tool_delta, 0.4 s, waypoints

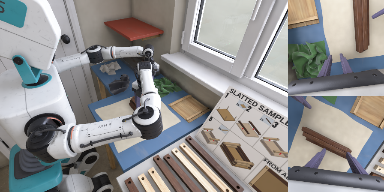R -1 624 638, 0 100 0, 77 0 -64, 86. L 22 639 856, 0 100 0, -85 0 -52, 33. Base. Camera 1452, 0 63 77, 100 1 0

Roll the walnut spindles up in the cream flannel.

R508550497500500460476 L500500500500501500500 B500500500
